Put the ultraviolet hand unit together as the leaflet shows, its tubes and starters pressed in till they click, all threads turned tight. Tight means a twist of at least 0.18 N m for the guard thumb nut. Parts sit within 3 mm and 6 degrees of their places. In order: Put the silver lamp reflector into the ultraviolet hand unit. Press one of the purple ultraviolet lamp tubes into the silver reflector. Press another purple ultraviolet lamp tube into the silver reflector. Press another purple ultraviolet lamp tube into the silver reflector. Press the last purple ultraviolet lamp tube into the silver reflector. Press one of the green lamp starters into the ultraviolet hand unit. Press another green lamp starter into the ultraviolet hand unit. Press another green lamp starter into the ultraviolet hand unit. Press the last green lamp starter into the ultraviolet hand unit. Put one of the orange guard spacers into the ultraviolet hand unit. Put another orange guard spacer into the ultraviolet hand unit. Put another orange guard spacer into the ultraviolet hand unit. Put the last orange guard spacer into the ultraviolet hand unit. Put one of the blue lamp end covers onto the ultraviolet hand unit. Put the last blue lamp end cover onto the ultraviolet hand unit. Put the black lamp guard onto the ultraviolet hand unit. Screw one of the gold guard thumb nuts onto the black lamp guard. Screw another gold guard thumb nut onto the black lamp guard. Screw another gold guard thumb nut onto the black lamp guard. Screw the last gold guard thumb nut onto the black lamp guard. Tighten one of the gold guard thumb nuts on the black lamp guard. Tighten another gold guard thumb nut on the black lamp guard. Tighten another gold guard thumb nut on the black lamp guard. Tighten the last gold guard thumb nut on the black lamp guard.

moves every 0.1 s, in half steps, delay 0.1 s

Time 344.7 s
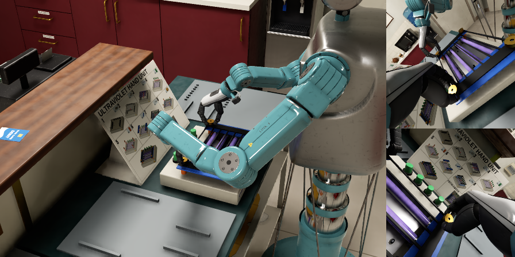C534 R514737614500600499408500539018t515531624i524562625m506565625e599707644 L488737556500600500451499413019t515469624i524435625m506436625e524689484

R502498500502532499500t499500500i500500499m499500500 L502498500500532500500t500500499i500499500m501500500
R502498500502466499500t500500499i500501500m500501500 L502498500500466500500t500501500i500499500m500499500
R501498502502412499500t500499500i500501500m500502500 L502498499500412500500t500501500i500498500m500498500
R502498500500384500500t500499500i500501500e524468608 L502498499500386500500i500498500m500498500
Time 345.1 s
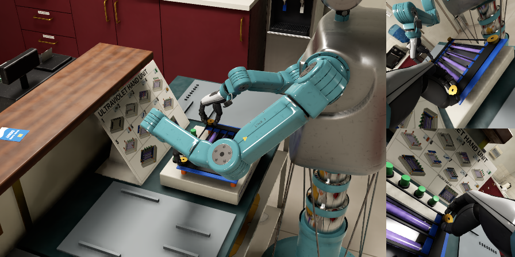C534 R514737614500600500411500546021t516529624i525564625m506566626e596708637 L488737557500600500445500416023t515472624i524434625m506435625e520687490

R502498500500378500500 L502498500500380502500
R502500500499380498500m500500499 L500498502501380502500e569540453
R500500502499380498500 L500498502502382500500m500501499e578556484
R500498502498382500500m500499500 L500498500502382500500
